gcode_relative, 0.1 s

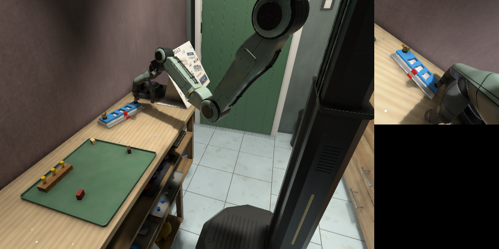R 666 -185 76, 0 0 -100, 100 -2 0, 47, tips 20 11 149, 18 101 150, 8 52 90, -13 48 80. Base. Camera 65 713 585, 32 -78 -54, -93 -37 -2

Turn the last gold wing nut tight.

G91 G1 X6.8 Y3.1 Z-0.6 A0.0 B0.0 C0.0 S46.0
